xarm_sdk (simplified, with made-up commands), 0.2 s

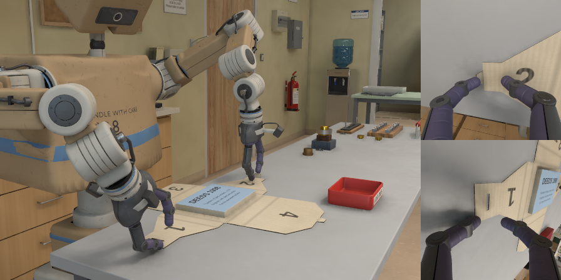R 392 -258 29, 0 67 -74, 0 74 67, 29, tips 0 -23 146, 0 22 146. L 369 224 23, 0 20 -98, 1 -98 -20, 30, tips 0 23 146, 0 -23 147. Base. Camera 826 -891 338, -46 87 -19, 88 47 0
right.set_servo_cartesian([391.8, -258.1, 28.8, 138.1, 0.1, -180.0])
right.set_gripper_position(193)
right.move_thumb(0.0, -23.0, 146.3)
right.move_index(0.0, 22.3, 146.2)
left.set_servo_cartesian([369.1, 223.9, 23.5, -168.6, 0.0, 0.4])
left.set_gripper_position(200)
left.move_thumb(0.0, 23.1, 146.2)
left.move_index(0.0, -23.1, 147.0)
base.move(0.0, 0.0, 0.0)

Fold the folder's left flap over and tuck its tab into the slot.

right.set_servo_cartesian([391.3, -258.5, 27.0, 137.9, 0.0, -179.8])
right.set_gripper_position(233)
right.move_thumb(0.0, -29.0, 148.1)
right.move_index(0.0, 22.7, 146.3)
left.set_servo_cartesian([369.5, 231.5, 28.4, -173.4, -0.3, 0.5])
left.set_gripper_position(140)
left.move_thumb(0.0, 23.4, 145.8)
left.move_index(0.0, -14.7, 144.0)
base.move(0.2, -0.1, 0.0)
